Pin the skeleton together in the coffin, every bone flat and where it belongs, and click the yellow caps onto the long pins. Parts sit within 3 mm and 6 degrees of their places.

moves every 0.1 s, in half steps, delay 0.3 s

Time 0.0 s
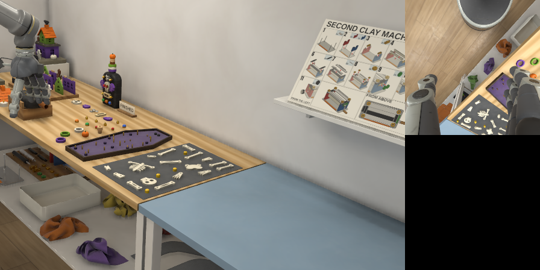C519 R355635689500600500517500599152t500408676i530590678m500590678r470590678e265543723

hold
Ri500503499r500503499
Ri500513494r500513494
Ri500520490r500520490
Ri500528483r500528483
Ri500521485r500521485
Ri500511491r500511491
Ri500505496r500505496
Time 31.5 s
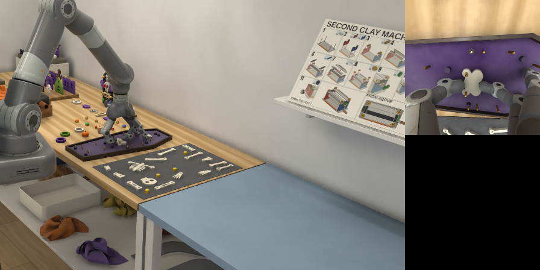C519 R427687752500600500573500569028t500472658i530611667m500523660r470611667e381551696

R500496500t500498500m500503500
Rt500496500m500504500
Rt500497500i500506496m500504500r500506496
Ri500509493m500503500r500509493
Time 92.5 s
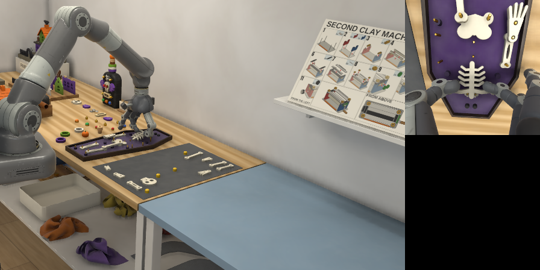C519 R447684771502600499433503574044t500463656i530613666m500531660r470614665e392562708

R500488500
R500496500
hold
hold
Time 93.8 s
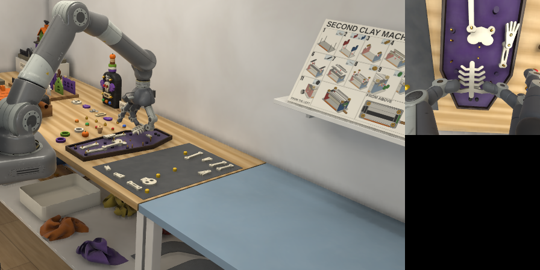C519 R448673763500600500428500569044t500463658i530613666m500531660r470614665e390554697

R511500378498478499500
R511500378498478499500
R511502378497478501500
R512506381497478501500
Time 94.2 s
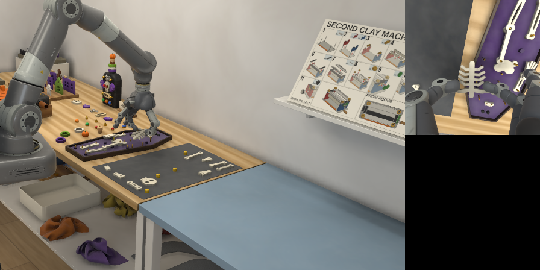C519 R450672739500600501418499557044t500463658i530613666m500531660r470614665e388548685

R512522390499480502500
R510542404499482502500
R507558441498490499500
R502562479
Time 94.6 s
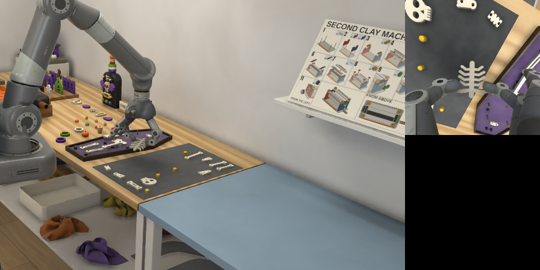C519 R453673712500600500409500542044t500463658i530613666m500531660r470614665e385543672

R499546497498500499500
R502524501
R500510500
R499506502
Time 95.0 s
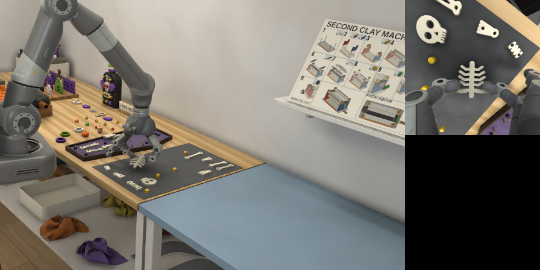C519 R454684698500600500406500534044t500463658i530613666m500531660r470614665e391545671

R499506502
R500506500e502502510
R500506500
R500506500
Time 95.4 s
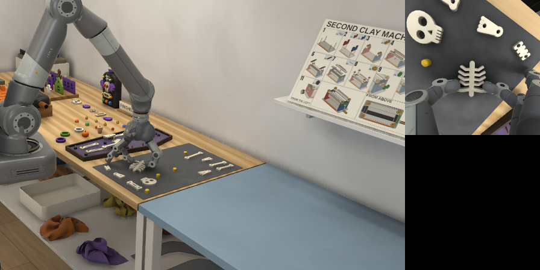C519 R454688699500600500406500534044t500463658i530613666m500531660r470614665e393546673

hold
hold
hold
R500498500t500501500m500499500
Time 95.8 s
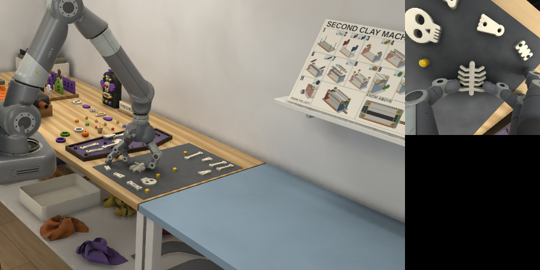C519 R454690699500600500406500534044t500463658i530613666m500531660r470614665e394546675

Rt500501500m500499500
R500498500t500498503m500502500
Rt500497504m500503500
Rt500497505i500501499m500506503r500501499
Rt500500501i500506496m500505504r500506496
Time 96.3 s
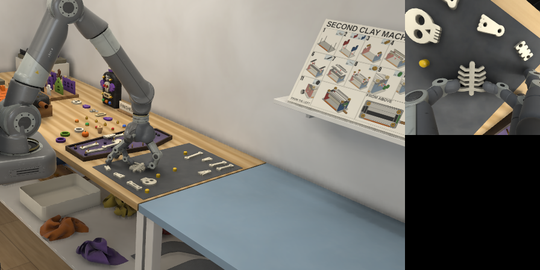C519 R454689699500600500406500534044t500463658i530613666m500531660r470614665e393546674

Rt500501499i500508494r500508494
Ri500508494r500507494
Ri500506496r500504496
R500496500t500499500
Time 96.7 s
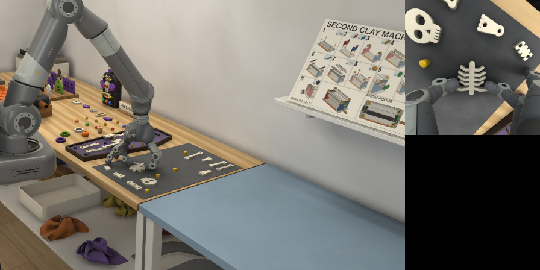C519 R454689699500600500406500534052t500461662i530616663m500537664r470618663e393546674

R500480500
R500466500t500500499i500501499m500499500r500502499
R500468500m500499498
R500480500
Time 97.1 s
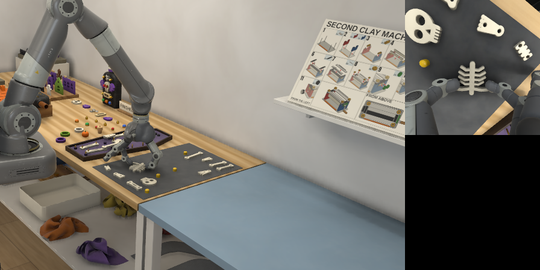C519 R454689699500600500406500534052t500461661i530624658m500537664r470623658e393546674

R502494501
R502502501
R500504500
hold
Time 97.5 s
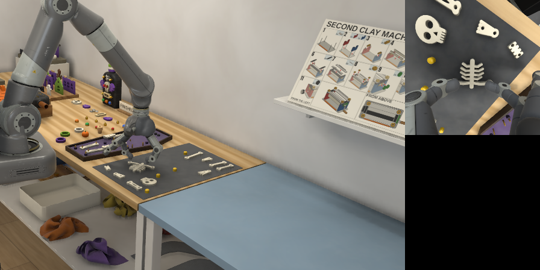C519 R454683699500600500406500534051t500462660i530624657m500536663r470625657e389544672

hold
hold
R500510500500498500500
R498520499500496500500
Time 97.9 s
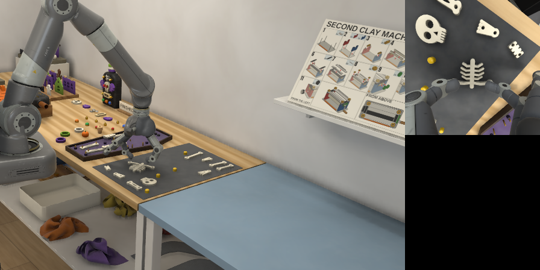C519 R454683699500600500406500534051t500462660i530624657m500536662r470625657e390544672

R498526499
R498526499
R500520500
R500512500
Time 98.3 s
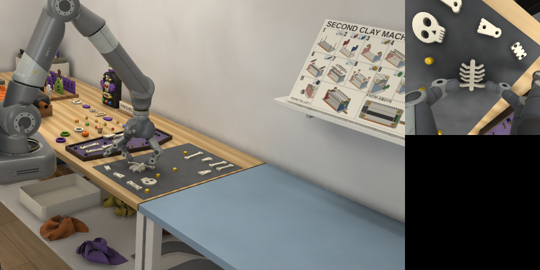C519 R454687698500600500405500533051t500462660i530624657m500536662r470625657e392545673

hold
hold
Rt500499501m500496497
Rm500495498
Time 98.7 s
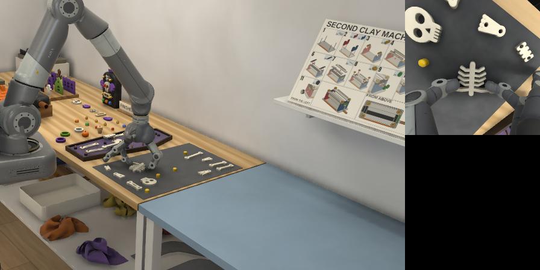C519 R454690698500600500405500533051t500462660i530624657m500536662r470625657e394546674

hold
Rm500495500
Rm500495500
Rt500501499m500499499
Rt500504498i500497503m500497498r500498502
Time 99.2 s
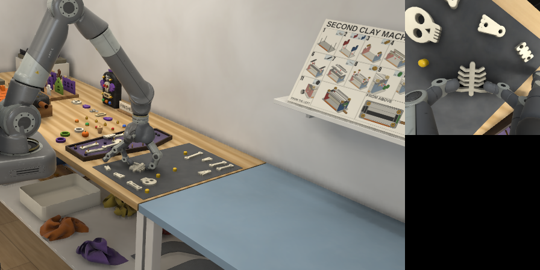C519 R454690698500600500405500533047t500461661i530624657m500531660r470625657e394546674

Rt500505498i500493506r500495505
Rt500505498i500493506r500493506
Ri500494505r500494505
R500496500t500503499i500494504m500496499r500495504
R500490500t500502499r500496503
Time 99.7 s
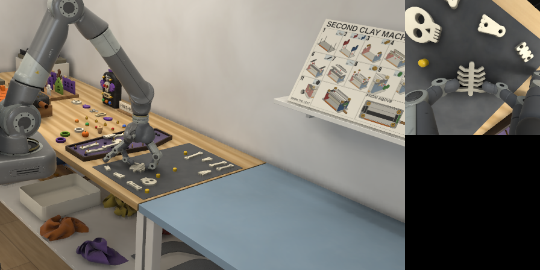C519 R454690698500600500405500533044t500462660i530620661m500530660r470622660e394546674

R500482500i500496503r500496503
R500468500i500495503r500497502
R502454501i500495503r500497502
R502452501
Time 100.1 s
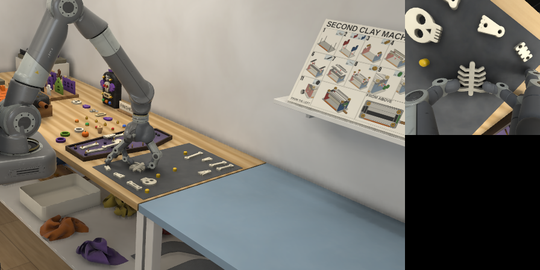C519 R454688698500600500405500533044t500463659i530613666m500530660r470615665e392545673

R500460500r500497502
R500478500
hold
R500500500
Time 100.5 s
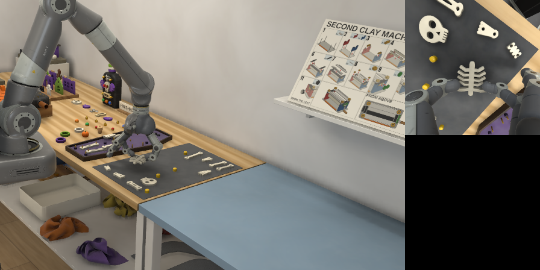C519 R454679699500600500405500533044t500463659i530608669m500530660r470612667e387543669

Rr500498501
R500498500
R499488506
R499476520500504500500
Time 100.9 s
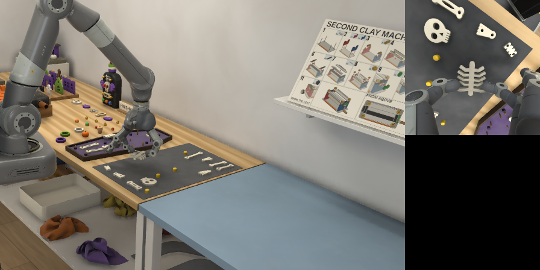C519 R454677699500600500405500533044t500463659i530608669m500530660r470610668e386542669

R495472551500510500500
R491476585500516500500
R489488606500520500500
R488496615500522500500
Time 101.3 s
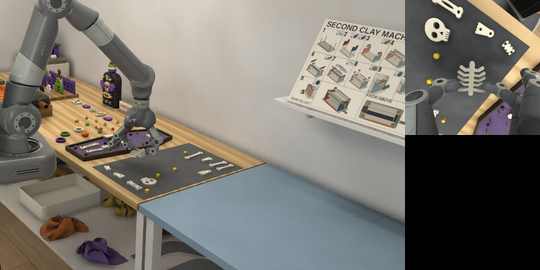C519 R454674702500600500406500535044t500463659i530608669m500530660r470608669e385542669

R489500617500522500500e511520559
R489500617500522500500
R487500616500522500500
R489500615503522499500
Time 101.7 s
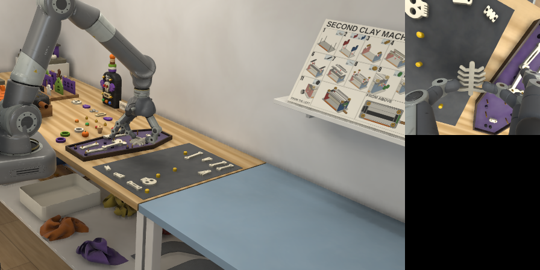C519 R452671726500600500413500549044t500463659i530608669m500530660r470608669e387545680

R489504617503522499500
R489510613502520501500
R490524596502516501500
R494538571503514499500
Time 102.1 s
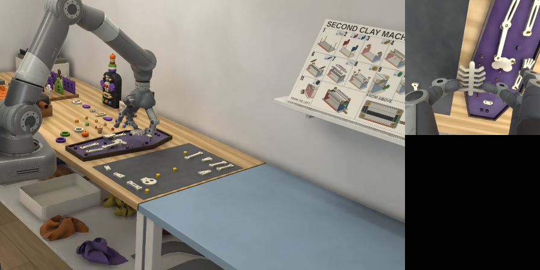C519 R449671752500600499423500564044t500463659i530608669m500530660r470608669e390552694

R496538538e502526537
R500530513503502499500
R502518501
hold
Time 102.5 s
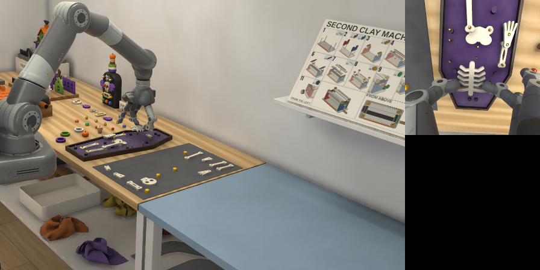C519 R447678771500600499432500573044t500463659i530608669m500530660r470608669e392560706

R500502500
R498500499
hold
hold
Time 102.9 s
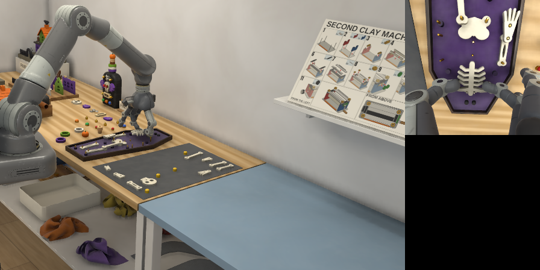C519 R447681772500600500432500573044t500463659i530608669m500530660r470608669e392561707

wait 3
R500502500
R500504500
R500504500
hold
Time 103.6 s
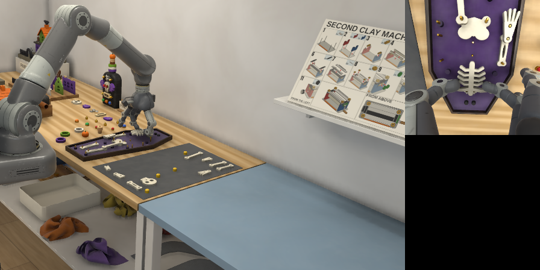C519 R447681772500600500432500573044t500463659i530608669m500530660r470608669e392561707

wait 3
R500504500
R500508500
R501512498
R501512498
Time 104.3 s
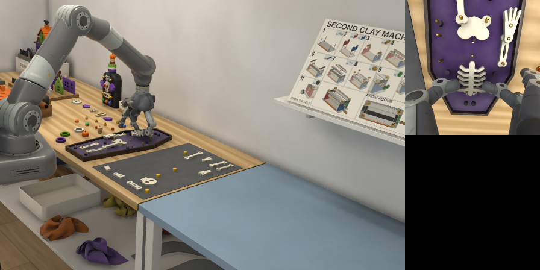C519 R447682772500600500432500573044t500463659i530608669m500530660r470608669e392561707

R500512500
R500512500
R500514500
R500512500
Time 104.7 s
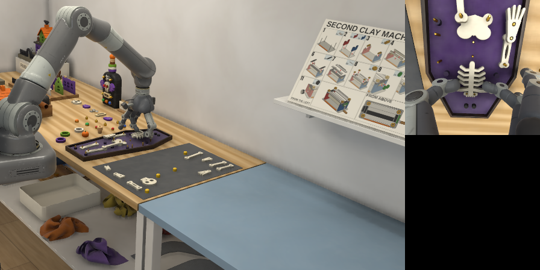C519 R447684772500600500432500573044t500463659i530608669m500530660r470608669e393563708

R500508500
R501504498
hold
hold
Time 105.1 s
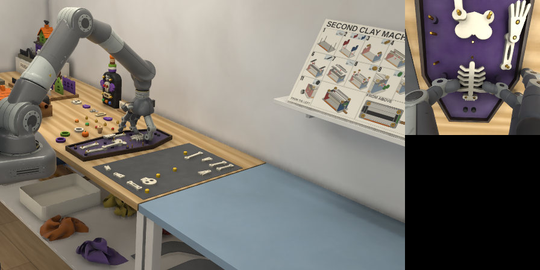C519 R447687772500600500432500573044t500462659i530609669m500530660r470608669e393563709

Rt500502500m500497499
Rt500501500i500499500m500499500
R500498500t500499501i500499500m500501500
Rt500498503i500500501m500502500
Rt500496506i500500501m500504500
Rt500498503m500504500
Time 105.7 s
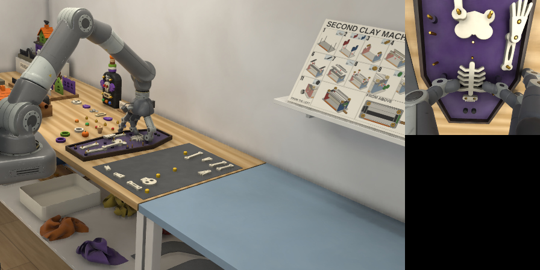C519 R447688772500600500432500573044t500463659i530609668m500530660r470608669e394563709

Rt500500501i500500499m500504501r500501499
Rt500501498i500500499
R502498501m500501501
R500484500
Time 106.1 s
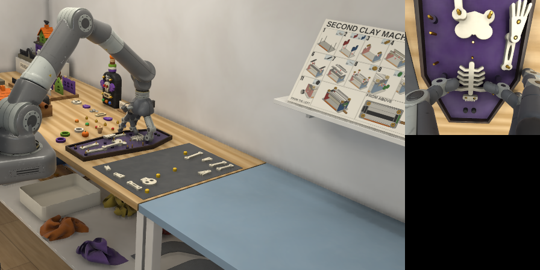C519 R447687772500600500432500573050t500460663i530610668m500534660r470608669e393563709

R498466495500502500500t500505496i500515489m500496499r500516488
R494448472500518500500t500513496m500488499
R487442445500536500500r500512491
R478460413500556500500m500489500
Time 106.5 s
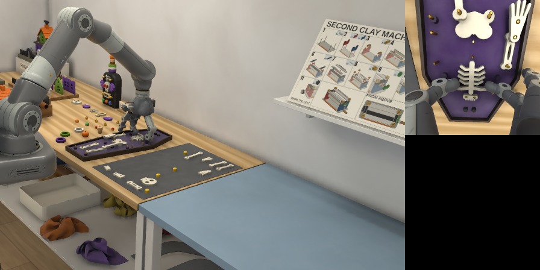C519 R447685772500600500432500573051t500461661i530610667m500535661r470610668e393562707

R474484391499570502500t500507500m500495500
R471498383497576501500t500504500m500496500
R471500383497576501500t500502500
R469500382499576502500t500502500
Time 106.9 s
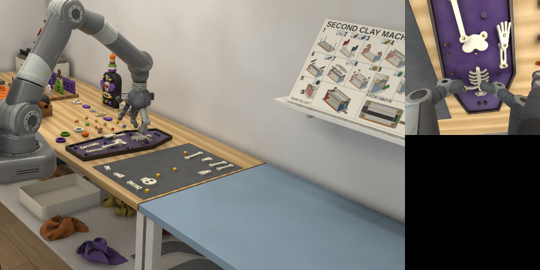C519 R443675757500600501460499592026t500473658i530624657m500523660r470625657e384551695

R471500383499576502500t500500499i500499501m500497498
R472500381497576501500t500502500i500501500m500500499
R471500383497576501500m500501500
R471500383497576501500m500501501
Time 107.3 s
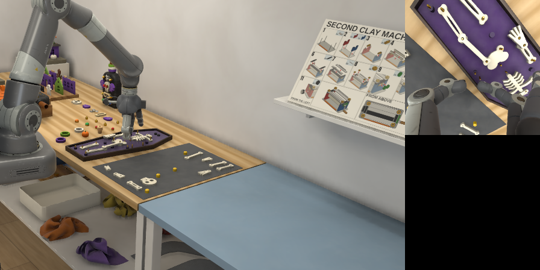C519 R437675731500600501518499598020t500476658i530625657m500520660r470625657e376543680

R474502386497574501500
R477514399497566501500
R482526420497554501500
R490532453497530501500
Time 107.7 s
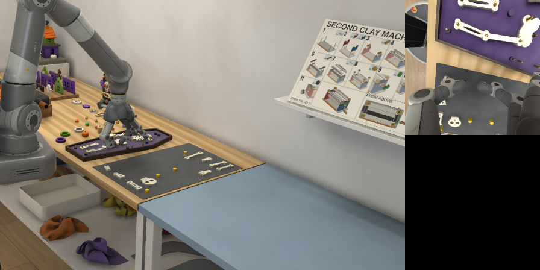C519 R430675704500600501570499571019t500478658i530624657m500520660r470625657e370538661

R498530481498510499500
R500522496498502499500
R500510500
hold
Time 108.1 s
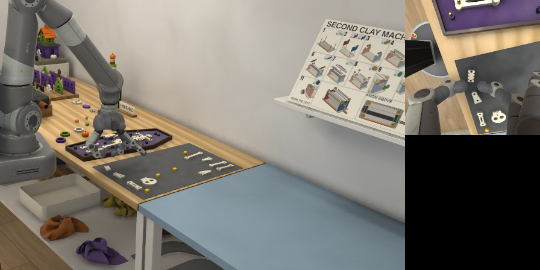C519 R427681690500600501590500544019t500478658i530624658m500520660r470625657e370538659

R502500501
hold
hold
R500510500
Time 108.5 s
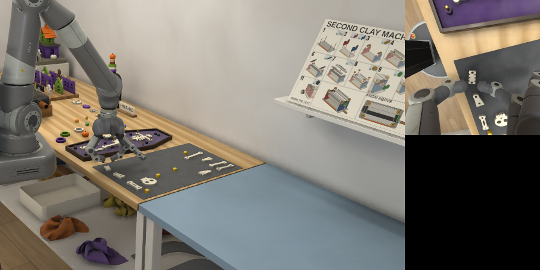C519 R427683690500600500590500544019t500478658i530624658m500520660r470625657e370538660

R500520500
R500526500
R500526500
R500518500
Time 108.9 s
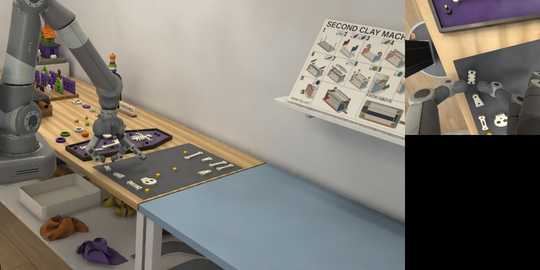C519 R427684690500600500590500544019t500478658i530624658m500520660r470625657e371538661

R498510499
R499504497
R500502500
hold
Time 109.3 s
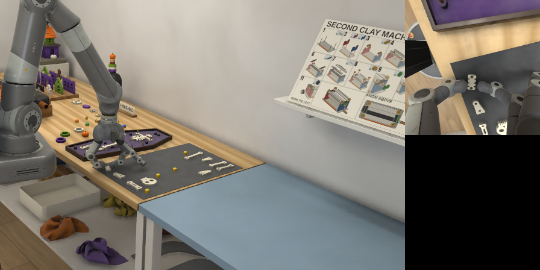C519 R427689690500600500590500544019t500478658i530624658m500520660r470625657e374540668

Rt500504500m500496500
Rt500505500m500495500
Rm500495500
Rt500504500m500495500
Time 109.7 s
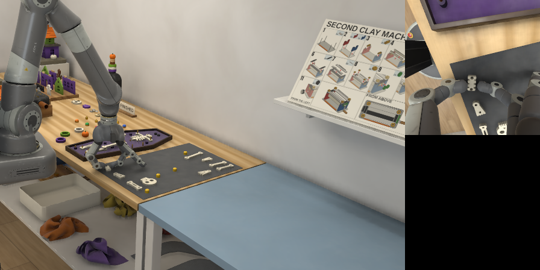C519 R427690690500600500590500544019t500478658i530624658m500520660r470625657e375540668

Rt500499500m500499500
Rt500500499i500499501m500497498r500498501
R500500500i500496503r500496504
R501492498t500502498i500495504m500496498r500495504
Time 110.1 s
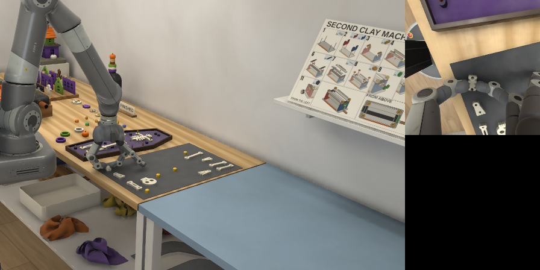C519 R427690690500600500590500544010t500482659i530624658m500516661r470625657e375540668

R501480498i500496504m500497499r500492506
R500466500t500503499i500493505
R499454502i500495504r500493505
R500452500t500502499i500499501r500495504
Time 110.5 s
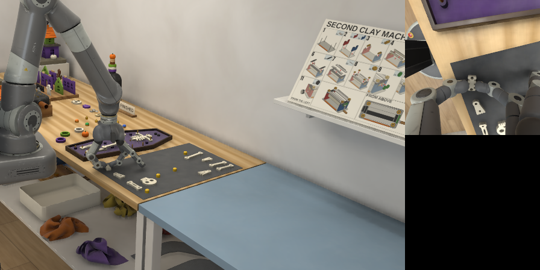C519 R427689690500600500590500544010t500481658i530620661m500515660r470620661e374540667

R501460498
R500478500
hold
hold
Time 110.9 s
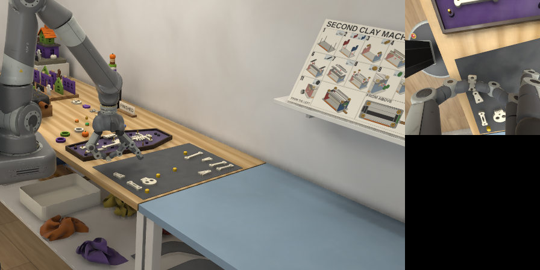C519 R427678689500600501590500544010t500481658i530615666m500515660r470612667e368538655

R500500500
R502498501
R501486507500504500500
R502476519500510500500
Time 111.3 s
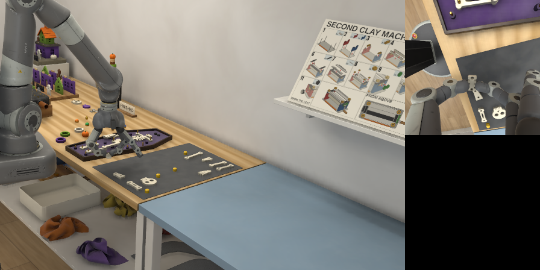C519 R427677690500600500590500544010t500481658i530617664m500515660r470611668e367538654

R505472552500526500500
R511478586500544500500
R512488606499556502500
R513496614500560500500e519512588
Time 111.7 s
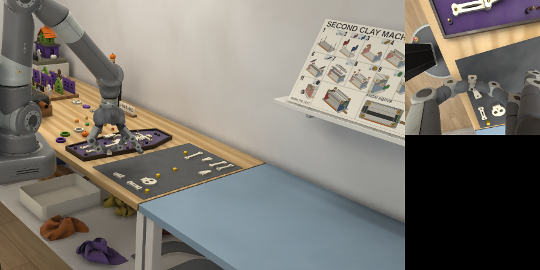C519 R427673693500600500592500538010t500481658i530617664m500515660r470611668e366537652

R513500618500562500500
R514500621501562498500
R515500619503562499500
R514500616503562499500
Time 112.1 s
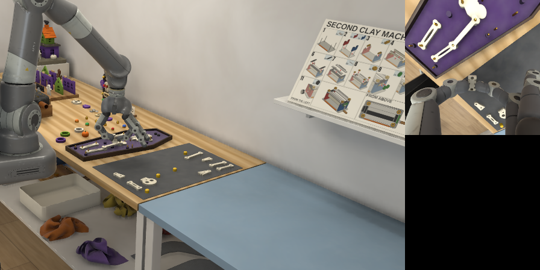C519 R430671716500600499600500496010t500481658i530617664m500515660r470611668e370539666

R514508614503560499500
R513518609503558499500
R510538583503544499500
R508556551503528499500
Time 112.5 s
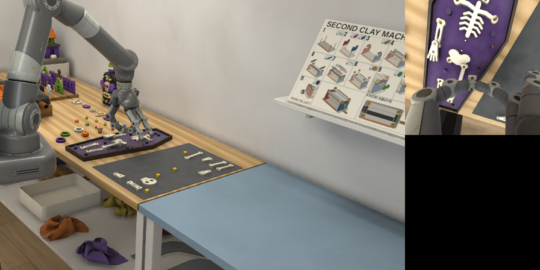C519 R433671743500600499587500450010t500481658i530617664m500515660r470611668e372545687

R505552522
R503536504503502499500
R502518496
R502508496
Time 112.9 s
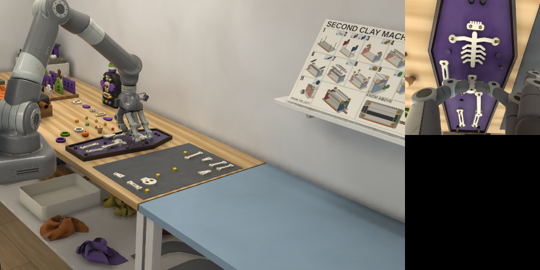C519 R435681759499600499569500427010t500481658i530617664m500515660r470611668e373555705

hold
hold
hold
hold
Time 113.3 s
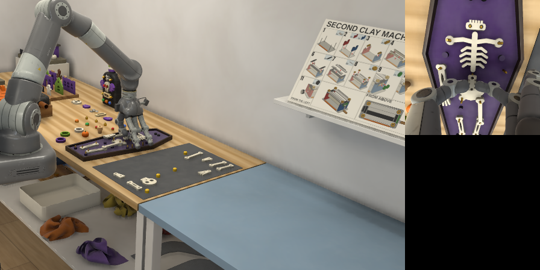C519 R435685759500600500569500427010t500481658i530617664m500515660r470611668e375557708

R500502500
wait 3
R500502500
R500504500
R500508500
R500508500
